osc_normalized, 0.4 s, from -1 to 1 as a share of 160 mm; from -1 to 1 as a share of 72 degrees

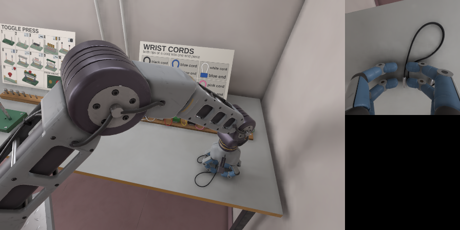R 962 -6 -2, 3 3 -100, -65 76 0, 16, tips 18 -17 130, 18 14 130, -18 16 130, -18 -18 130. Camera 601 -259 622, 38 63 -67, 87 -49 3

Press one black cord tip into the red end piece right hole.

[-0.001, 0.004, -0.006, 0.000, 0.000, 0.000, 0.66, 0.000, 0.000, 0.000, 0.000, 0.021, 0.010, 0.000, 0.007, 0.004, 0.000, 0.000, 0.000]
